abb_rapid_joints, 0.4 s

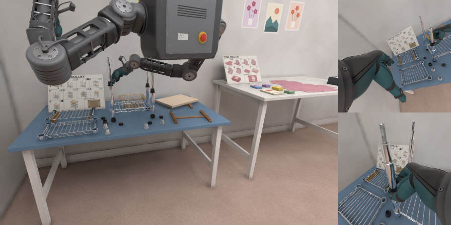R joints 35 8 -64 95 8 -60 88, 501 176 276, 4 62 -78, 100 -6 1, 14, tips 15 26 124, 15 64 125, 6 45 62, -11 43 55. L joints -39 49 76 142 81 -94 11, 295 458 500, 0 0 -100, -100 0 0, 96, tips 15 12 123, 21 -106 124, 4 -106 125, -13 -107 122. Torso joints 365. Base. Camera -744 535 529, 78 -52 -34, -55 -84 2
T_ROB_R: MoveAbsJ [35.3,7.6,-63.7,95.5,7.6,-59.8,88.2], vmax, fine, tool0;
T_ROB_R: g_MoveTo 13.7;
T_ROB_R: Set_thumb [14.7,25.7,124.2];
T_ROB_R: Set_index [15.2,63.8,125.3];
T_ROB_R: Set_middle [6.3,45.0,62.4];
T_ROB_R: Set_ring [-10.8,42.8,55.4];
T_ROB_L: MoveAbsJ [-39.4,48.9,75.6,141.7,81.3,-94.4,11.3], vmax, fine, tool0;
T_ROB_L: g_MoveTo 96.0;
T_ROB_L: Set_thumb [15.0,12.0,123.1];
T_ROB_L: Set_index [21.1,-105.6,124.2];
T_ROB_L: Set_middle [4.0,-106.2,125.3];
T_ROB_L: Set_ring [-12.5,-106.9,121.5];
Set_torso [365.4];
Set_base [0.0,0.0,0.0];

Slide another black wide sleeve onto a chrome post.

T_ROB_R: MoveAbsJ [32.1,7.5,-65.7,88.6,3.4,-51.5,90.1], vmax, fine, tool0;
T_ROB_R: g_MoveTo 0.0;
T_ROB_R: Set_thumb [16.6,38.5,121.2];
T_ROB_R: Set_index [16.7,53.5,122.7];
T_ROB_R: Set_middle [6.2,45.1,62.4];
T_ROB_R: Set_ring [-10.8,42.8,55.3];
T_ROB_L: MoveAbsJ [-39.5,48.8,75.5,141.7,81.2,-94.4,11.2], vmax, fine, tool0;
